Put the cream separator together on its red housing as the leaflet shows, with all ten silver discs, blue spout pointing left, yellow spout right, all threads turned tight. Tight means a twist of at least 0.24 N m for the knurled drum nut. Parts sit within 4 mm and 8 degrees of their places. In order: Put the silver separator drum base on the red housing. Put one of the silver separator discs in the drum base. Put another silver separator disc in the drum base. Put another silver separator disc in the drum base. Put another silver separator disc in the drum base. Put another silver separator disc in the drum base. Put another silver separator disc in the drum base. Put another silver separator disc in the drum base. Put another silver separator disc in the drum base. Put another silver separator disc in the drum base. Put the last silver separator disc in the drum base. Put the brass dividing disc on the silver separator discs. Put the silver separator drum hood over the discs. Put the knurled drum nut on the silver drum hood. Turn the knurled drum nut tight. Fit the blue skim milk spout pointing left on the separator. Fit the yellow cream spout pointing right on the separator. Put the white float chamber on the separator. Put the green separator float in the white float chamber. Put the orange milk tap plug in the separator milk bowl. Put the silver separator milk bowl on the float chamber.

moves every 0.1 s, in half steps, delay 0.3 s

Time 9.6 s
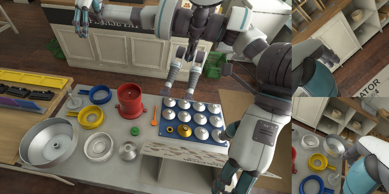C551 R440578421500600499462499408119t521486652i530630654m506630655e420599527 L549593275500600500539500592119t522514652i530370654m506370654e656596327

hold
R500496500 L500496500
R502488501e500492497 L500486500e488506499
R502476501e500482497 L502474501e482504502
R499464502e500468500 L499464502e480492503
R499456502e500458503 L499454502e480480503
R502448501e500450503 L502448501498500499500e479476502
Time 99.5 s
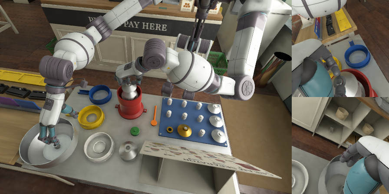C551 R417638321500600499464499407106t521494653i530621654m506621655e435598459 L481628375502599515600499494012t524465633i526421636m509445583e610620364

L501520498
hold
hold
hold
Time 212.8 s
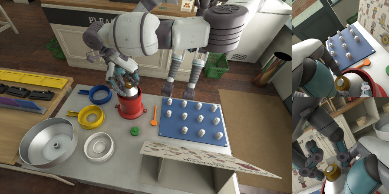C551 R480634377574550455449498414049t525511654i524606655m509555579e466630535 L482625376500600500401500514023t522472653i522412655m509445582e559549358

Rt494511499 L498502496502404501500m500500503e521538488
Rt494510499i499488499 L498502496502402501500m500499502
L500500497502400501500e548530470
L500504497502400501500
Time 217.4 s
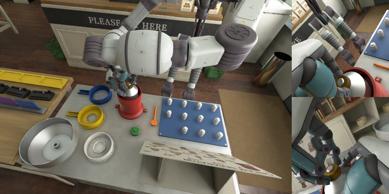C551 R480634377574550455449498414049t525511653i523606655m509555579e466630535 L481625376498600502420500441015t526466653i523417655m509444579e565558355

Rm500500499 L500500500496540499500e488472506
L498500499497534500500
Ri499493500 L498502499500492500500
Rt495507500
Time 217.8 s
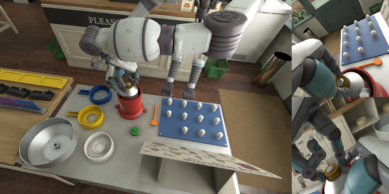C551 R480635377574550455449498414049t525511653i523606654m509555580e467630535 L481625376500600501400500490015t525466653i523417655m509444579e560551358

R501514498m500500501
hold
hold
L498502499500500500500
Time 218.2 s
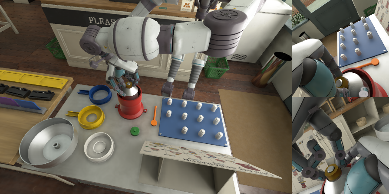C551 R480634377574550455449498414050t524510653i524606654m509555579e467630535 L482625375500600501401500490015t523466653i523418654m509444579e560552358

hold
hold
hold
Rt496506500i498494500m500500501 Lt497492498i502509498
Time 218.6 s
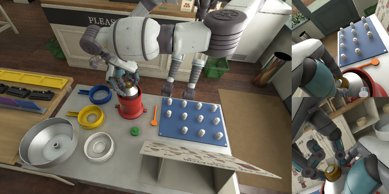C551 R480635377574550455449498414049t524511653i524606654m509555580e467630535 L482625375500600502401500489015t522466653i523418654m509444579e560552358

Rt496505500i498495500m500500502 Lt499497499i501503499
Lt500501500i500499500
Rm500499502
R503512500 Li499499500
Ri498494500 Lt499501500
Rt496506500 Lt499502500i499498500
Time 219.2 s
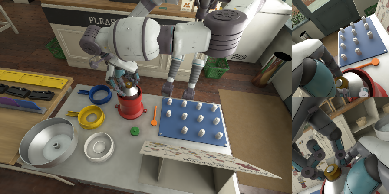C551 R480635377574550455449498414049t525511653i524606654m509555583e467630535 L482625375500600502401500489017t523468653i523416654m509444579e560552358

Rm500501499 Li500499500
L498500499500496500500t500501500i500499500
Ri498493500 L498500499500466500500
Rt495506500m500500499 L499500502500430500500e517524490
Ri498492500m500500498 L498502499500410500500m500501502
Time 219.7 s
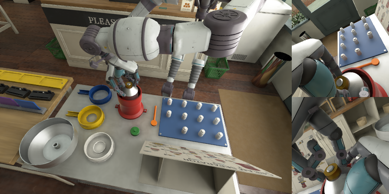C551 R480635377574550455449498414049t525511653i524607654m509555582e466630535 L482625376500600501401500489020t522470653i522414654m509444579e560552358

Rt495507500 L500502497500406500500t500501500m500501507e546528474
Ri499491500m500500498 L500502497500406500500t499501500m500502509
L500498497503410500500t499501500i500499500m500501508e566524463
Rt495508499 L501500498504440501500m500500506
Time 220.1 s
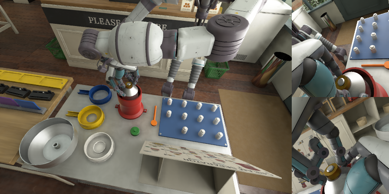C551 R480635377574550455449498414049t525511653i523607654m509555581e466630535 L481625376500600500418500442020t522470653i522414655m509445580e566557355

Ri499490500 L501500498503476502500m500500503
L498502499502494501500m500500503
Lm500499502
Rt495506500i499492500 L498502499
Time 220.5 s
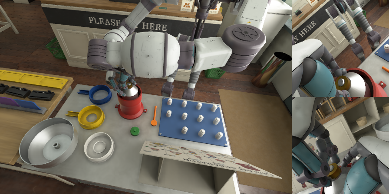C551 R480635377574550455449498414049t525511653i523607654m509555579e466630535 L481625376500600500458500409021t522471653i523413655m509446590e575561349

Rt495505500i499493500 Lm500499501
Rt495504500i499494500m500500501 Lt500496500i500504500
Rt495505500m500500502 Lt500493500i501507500
Rt495506500i499493500 Lt500490500i501510500
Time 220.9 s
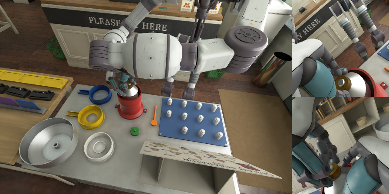C551 R480635377574550455449498414049t525511653i524607654m509555579e466630535 L481624376500600501459501409021t522471653i523413655m509446592e575561349

Lt500497499i500502499
Lt501488496i502511496m500500497
Rm500500499 Lt502478493i503521493m500501496
Lt503475493i504523493m500500496
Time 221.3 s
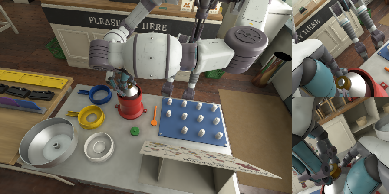C551 R480635377574550455449498414049t525511653i524607654m509555581e466630535 L481624376500600501459501409017t521468653i523417655m509445593e575561349

Ri498492500 L500500500500502500500t503475493i504524493m500500496
L501500498500510500500m500500496
L500500497500520500500t502475492m500500496
L498502499500524500500m500500496
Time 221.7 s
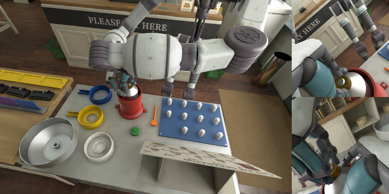C551 R480635377574550455449498414049t525511653i524606654m509555580e466630535 L481625376500600501458500409014t522467653i523418654m509445587e575561349

L498502499498526499500
L500500500498526499500m500500496e477486511
L501500498500526500500
L500502497500520500500
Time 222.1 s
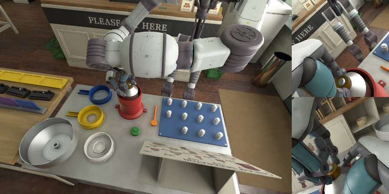C551 R480635377574550455449498414049t525511653i524607654m509555580e467630535 L481625376499600501445500417014t524466653i523418654m509445583e572561351

L498502499498514499500t498476493m500499498
L498500499498510499500
L498500499500510500500
L501500498500510500500
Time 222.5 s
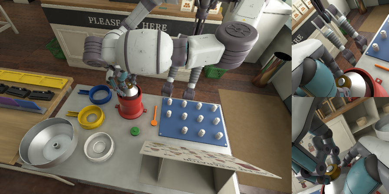C551 R480635377574550455449498414049t525511653i523607654m509555580e467630535 L481625376500600501433501425014t525466653i523418654m509445579e568559353

L501500498500510500500t496476493i504525492
L498502499500510500500
L498502499498510499500
L500500500498510499500
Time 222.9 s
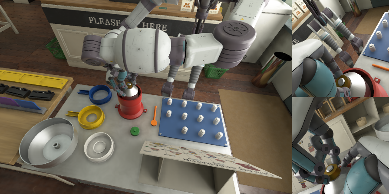C551 R480635377574550455449498414049t525511653i523606654m509555580e467630535 L481625376500600501429501430014t526466653i523418654m509444578e568559354

L500502500500510500500
L498502499500510500500
L498502499500510500500t494476492
Rt493506499 L500502500500510500500
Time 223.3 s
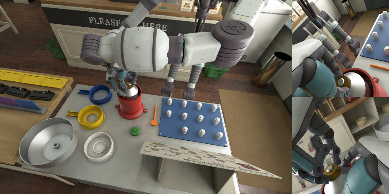C551 R480635377574550455449498414049t526511653i523606654m509555580e467630535 L481625376500600501425500434014t526465653i523418654m509444578e566558354

L500502500500512500500e493490503
L498502499500510500500
L498500499500510500500
Rt494505500i500494500m500500501 L500502500500510500500
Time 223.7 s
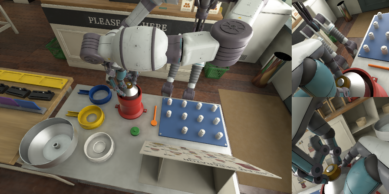C551 R480635377574550455449498414049t525511653i523606654m509555580e467630535 L481625376500600501420500439014t524465653i523418654m509444578e565557355

L500502500500510500500
Rt494504500i499495500m500500502 L498500499500510500500
L498502499500510500500
Rm500500502 L498502499498510499500
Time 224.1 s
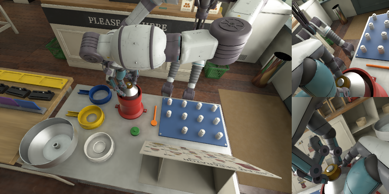C551 R480635377574550455449498414050t525511653i524607654m509555581e467630535 L481625376500600501417500445014t524465653i523418654m509444578e565557355

Rt494505500i499494501 L500502500498512499500
Ri499493501 L499502502500512500500t494477492i505526491
Rm500500499 L498500499500496500500
hold
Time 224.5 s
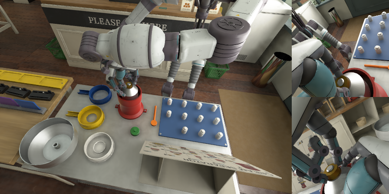C551 R480635377574550455449498414050t525511653i523607654m509555583e467630535 L481625376500600501414500450014t524465653i523418654m509444578e563556356

hold
Rm500500499
hold
R500510500t495504500i499495500 Lt496484496i502517495
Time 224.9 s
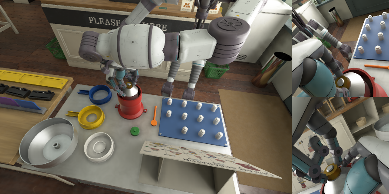C551 R480635377574550455449498414050t525511654i523607655m509555582e467630535 L481625376500600501415501447014t523466653i524418654m509444578e564557356

R500504500t499501500i500499500 Lt499496499i500504499
R496496502t500499500i500501500m500500501 L498498499t500501500i500499500
R488488506 L498490499
R479480512t500498500i500501500 L500478500t500501500i501500500
R466472520t499495500i499503500m500500503 L503464500500496500500t500501500
